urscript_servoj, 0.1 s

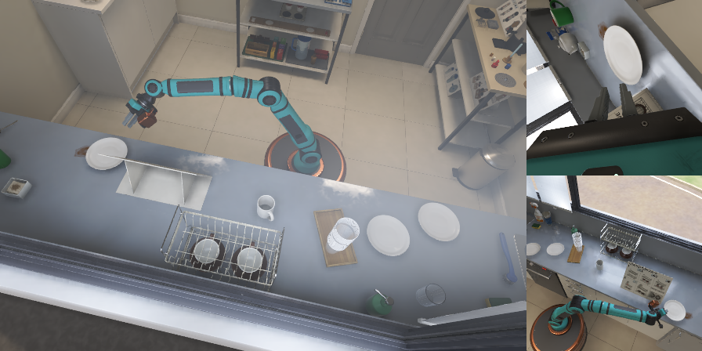R joints 71 27 67 49 47 -145, 499 -914 142, 73 -45 -52, -38 37 -85, 20. Base. Camera 1276 -74 1329, -51 -9 -86, -27 96 6
servoj([1.2438, 0.4636, 1.1663, 0.8474, 0.8123, -2.5241])
rq_move(208)
set_base([0.000, 0.000, 0.0000])

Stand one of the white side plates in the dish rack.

servoj([1.2195, 0.5247, 1.1768, 0.8494, 0.7059, -2.6123])
set_base([0.000, 0.000, 0.0002])
